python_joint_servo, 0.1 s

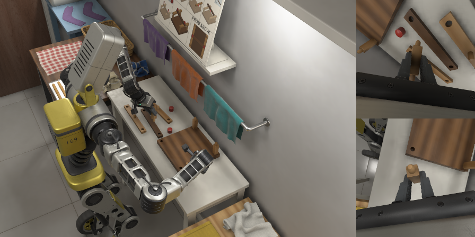R joints 90 88 -101 112 -68 65 -103, 363 -322 100, 8 48 -87, 86 41 31, 19. L joints 104 31 -114 134 -121 71 -39, 369 72 108, 44 -10 -89, -43 85 -31, 19. Torso joints 434. Base. Camera -246 -1232 1485, 36 61 -70, 87 -49 1
right.servo_j([1.572, 1.537, -1.760, 1.951, -1.181, 1.141, -1.805])
right.gripper.move(0.019)
left.servo_j([1.820, 0.546, -1.991, 2.344, -2.117, 1.246, -0.684])
left.gripper.move(0.019)
torso.move(0.434)
base.move(0.000, 0.000, 0.000)

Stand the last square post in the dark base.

right.servo_j([1.559, 1.529, -1.763, 1.936, -1.103, 1.143, -1.734])
right.gripper.move(0.000)
left.servo_j([1.829, 0.388, -2.001, 2.341, -2.159, 1.337, -0.645])
left.gripper.move(0.000)
